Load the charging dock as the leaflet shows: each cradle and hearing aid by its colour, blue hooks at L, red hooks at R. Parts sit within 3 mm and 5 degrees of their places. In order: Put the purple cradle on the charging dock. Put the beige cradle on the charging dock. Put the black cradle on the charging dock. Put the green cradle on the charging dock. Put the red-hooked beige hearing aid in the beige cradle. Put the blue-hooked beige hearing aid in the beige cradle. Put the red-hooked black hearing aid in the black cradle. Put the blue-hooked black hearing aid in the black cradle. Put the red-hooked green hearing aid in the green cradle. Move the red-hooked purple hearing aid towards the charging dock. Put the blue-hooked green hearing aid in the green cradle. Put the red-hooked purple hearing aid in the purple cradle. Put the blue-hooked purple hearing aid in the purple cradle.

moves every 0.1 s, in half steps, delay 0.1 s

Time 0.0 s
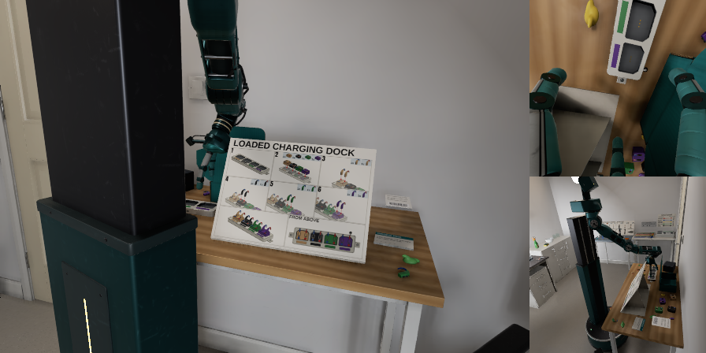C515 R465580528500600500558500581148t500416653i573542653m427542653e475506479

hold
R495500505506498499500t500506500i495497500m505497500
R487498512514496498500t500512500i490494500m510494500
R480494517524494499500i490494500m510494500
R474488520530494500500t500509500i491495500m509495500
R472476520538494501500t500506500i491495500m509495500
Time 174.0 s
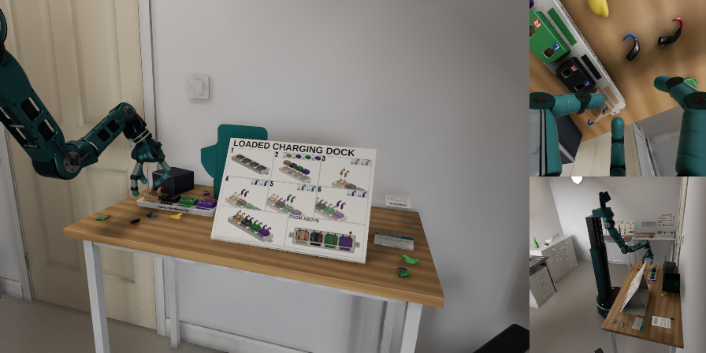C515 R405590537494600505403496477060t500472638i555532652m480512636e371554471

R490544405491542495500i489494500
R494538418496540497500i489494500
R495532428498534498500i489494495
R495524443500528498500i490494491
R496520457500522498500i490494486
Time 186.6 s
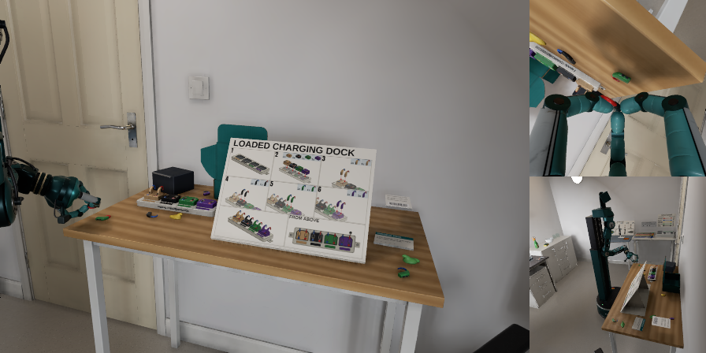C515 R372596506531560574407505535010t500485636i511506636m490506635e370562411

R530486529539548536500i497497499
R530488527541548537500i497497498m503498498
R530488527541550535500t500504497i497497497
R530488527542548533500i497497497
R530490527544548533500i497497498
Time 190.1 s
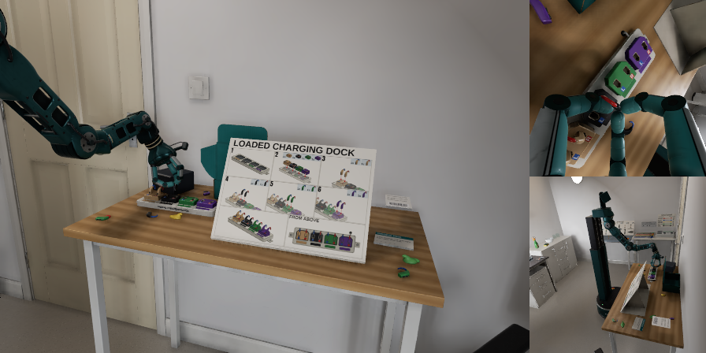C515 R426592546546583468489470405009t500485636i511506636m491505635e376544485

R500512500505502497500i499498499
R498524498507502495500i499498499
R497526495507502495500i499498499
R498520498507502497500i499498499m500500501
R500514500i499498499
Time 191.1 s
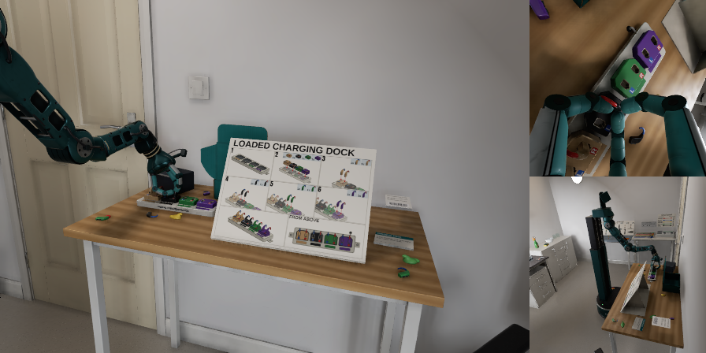C515 R426599546549583472486476404009t500485636i511507636m491505635e375547482

R500504500i499498499
Ri499498499
Ri499498499
Ri499498499
Ri499498499
Rt500501499i499498500
R500502502498498500500i500499500
R500502502496498501500t500499500i501500500
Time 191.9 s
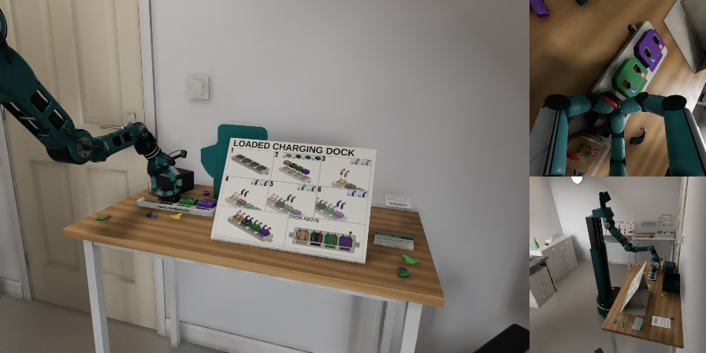C515 R426600546549583472486476404009t500485636i511507636m491505635e375547482

Rt500499500i501501500m499501500
Rt500498500i502501500m498501500
R498498502t500497500i502501500m497502500
R496494501i502501500m497502500
R493488503t500499500i502501500m496502501
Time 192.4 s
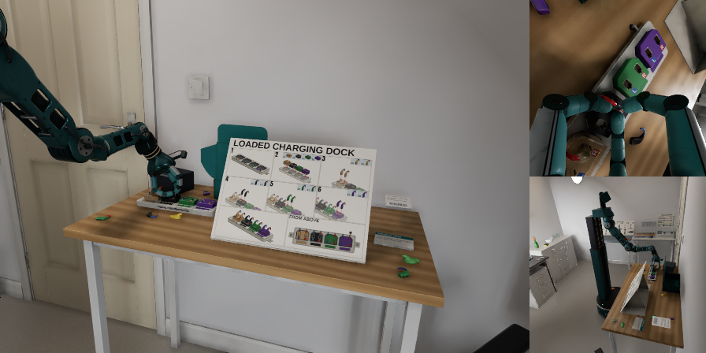C515 R426600546548583471487474404014t500483636i513508637m489506635e375546483

R491482503i502501500
R489472504m497502501
R487466504
R486462502
R484466502
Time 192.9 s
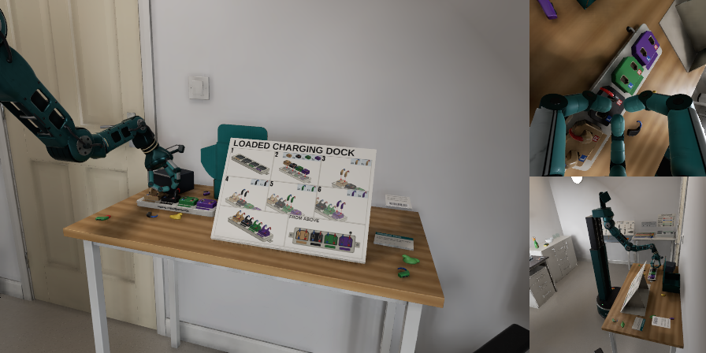C515 R423595547548583471487474404019t500482636i515509637m485509636e374546483

R488480500
hold
hold
hold
R500500490499500510500t500494500i505503500m495503500
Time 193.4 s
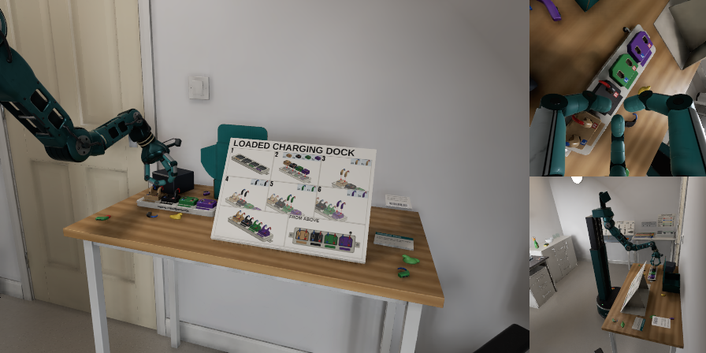C515 R421590547548583471487474404020t500482636i516509637m484509636e373546484

R497502477497500522500t500493500i506504500m494504500
R497504465495500532500
R495506455494498542500
R494510445495492550500
R491512438498484554500
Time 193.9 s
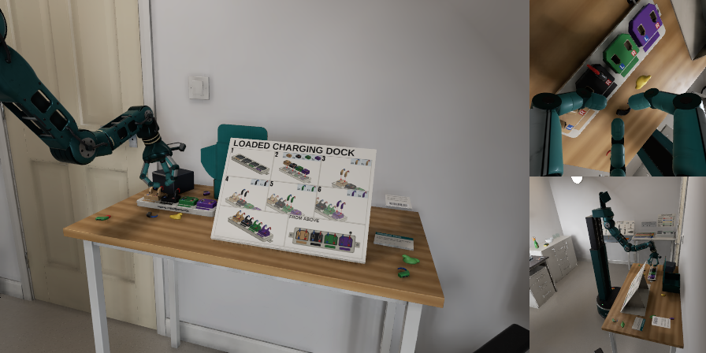C515 R419591539526591469497469405034t500475636i521512637m478513636e377547481

R489516438500468551500
R486520445506454541500
R483524455510444530500
R479522462515440520500
R480520471518442513500
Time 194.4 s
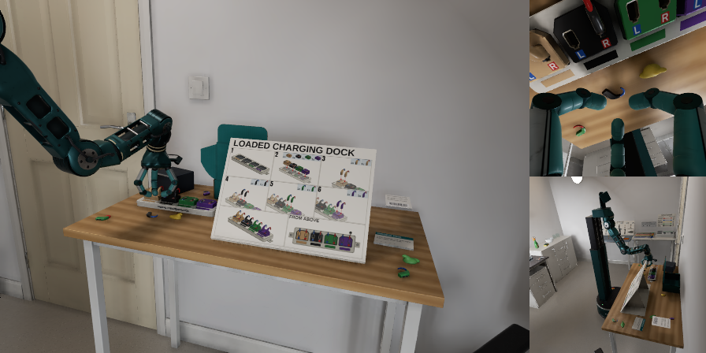C515 R414596525502597478542479412034t500475636i522513637m478513636e384551471

R484518475519448509500
R487516480517456507500
R489514482517462507500
R490510488516470504500
R493508491512478504500
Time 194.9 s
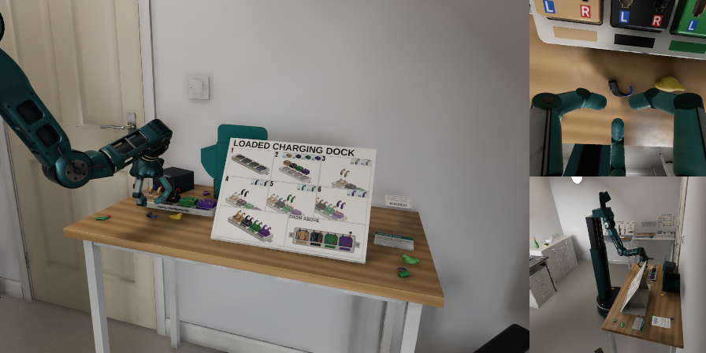C515 R410601520501600496577496436034t500475636i522513637m478513636e382556462

R497504495506488501500
R498502498
R500500500500500500500
R500500500
R500502500
R502514502500492500500
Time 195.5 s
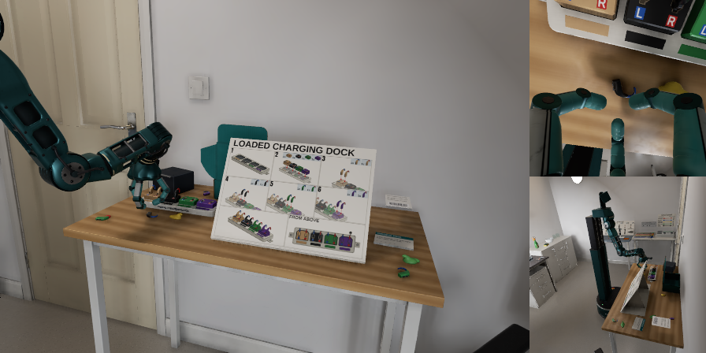C515 R409601519500600500581500442034t500475636i522513637m478513636e382557459

R501526504500482500500
R501534506500480500500
R501536506500482500500
R501532504
R500524500500496500500
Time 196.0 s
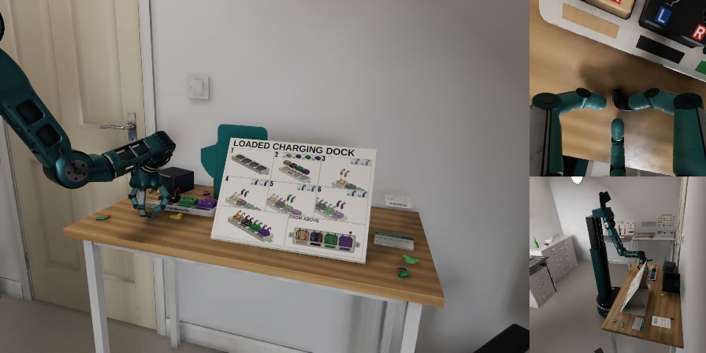C515 R410609520500600500589500454034t500475636i522513637m478513636e383556461

R500514498
hold
R500500500
hold
Rt500504500i498499500m502499500
Rt500506500i496498500m504498500
hold
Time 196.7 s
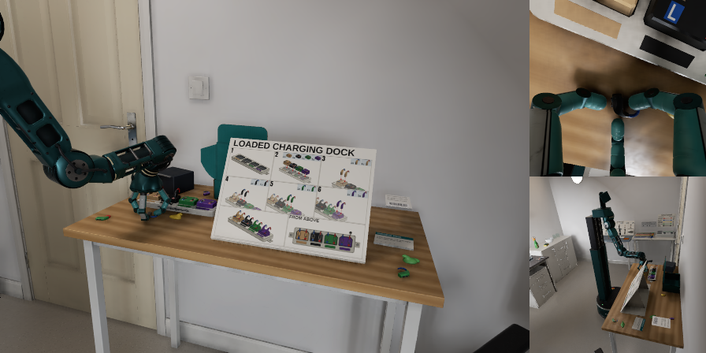C515 R410611520500600500589500455033t500475636i521512636m478513636e383556462

Rt500504500i496498500m504498500
Rt500503500i496498500m504498500
Ri496498500m504498500
Rt500503500i496498500m504498500
Rt500503500i496498500m504498500
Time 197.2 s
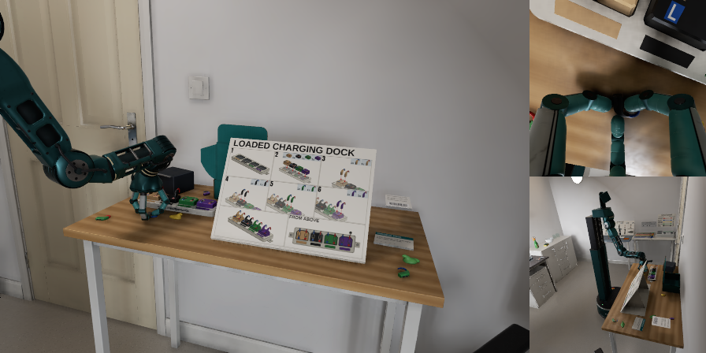C515 R410611520500600500589500455020t500482636i516509636m484509636e383556462

Rt500501500i498499500m504498500
Rt500499500i499500500m501500500
Rt500501499i497498498m502499498
Rt500503498i495497497m503498497
R500500500
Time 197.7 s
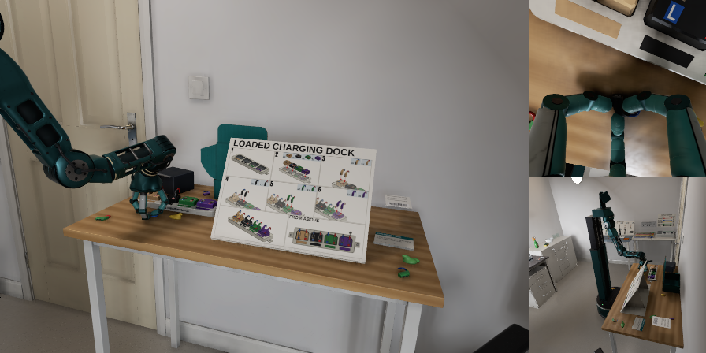C515 R410611520500600500589500455016t500483637i514508637m487508637e383556462

R500494500t500504498
R500484500
R500470500t500503499
R494462497500502500500
R470470481498510500500
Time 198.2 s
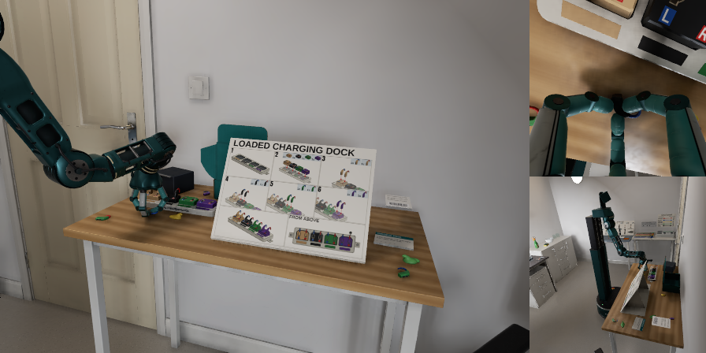C515 R410609520500600500589500455014t500485636i513508637m487507636e383556462

R443484461496518497500
R416492441496524497500
R402494428498528498500
R398496426500528498500
R404498429502526500500
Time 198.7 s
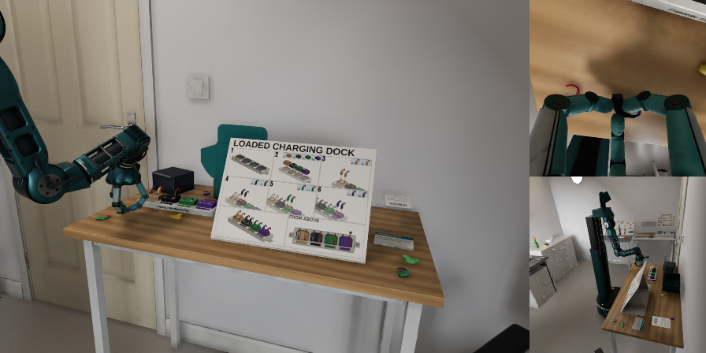C515 R393603509502600498580497440014t500485636i513508637m487507636e369563448

R415496437502520502500
R427496445502514502500
R442498457501510504500i495497496
R456498467501508504500
R476498482
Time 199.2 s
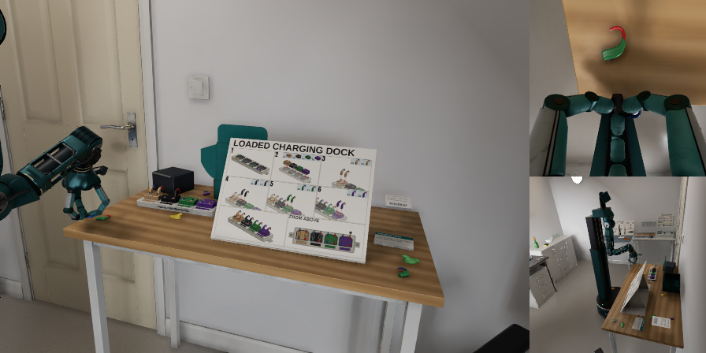C515 R372602494501600500569499427014t500485636i513508637m487507636e355565425

R493500493
hold
hold
R500512500500502500500
R498524498500504500500
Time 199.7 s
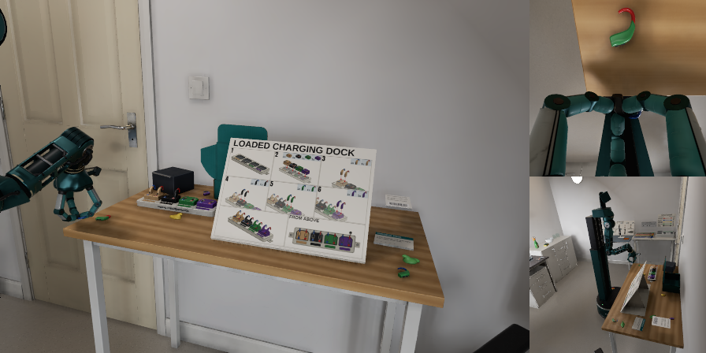C515 R368602491500600500567500426014t500485636i513508636m487507636e353564421

R496534497500506500500
R498534498500506500500
R498528500
R500520500
R500512500
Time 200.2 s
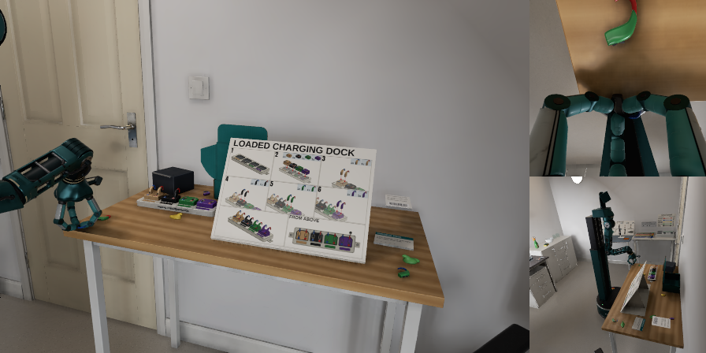C515 R368609491500600499564500423014t500485636i513508636m487507636e352564419

hold
hold
hold
Rt500501499i498498498m501499500
Rt500499500i499500500m501500500
Ri501500500m499501500
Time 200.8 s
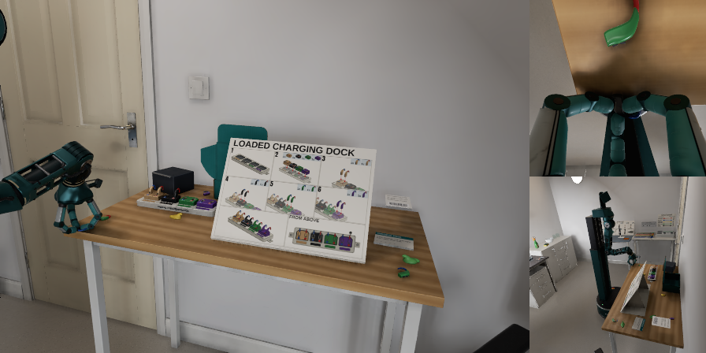C515 R368611491500600500564500423014t500484636i513508636m487507636e352564418

Rt500498500i502501500m498501500
Rt500498500i502501500m497501500
Rt500497500i503502500m497502500
Rt500496500i504503500m496503500
Rt500496500m496502500
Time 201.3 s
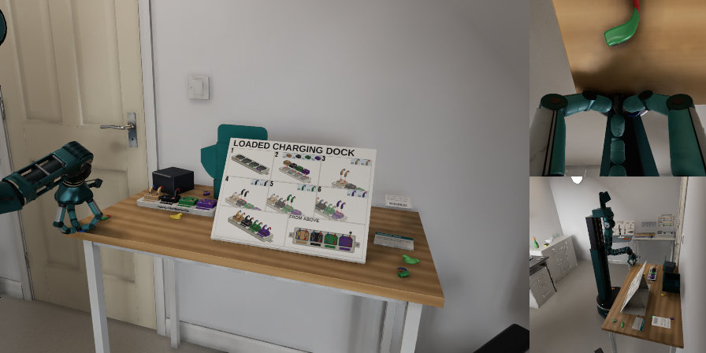C515 R368611491500600500564500423020t500481636i516509637m484509636e352564418

hold
hold
R500492500
R500478500500498500500
R500472500499490494500
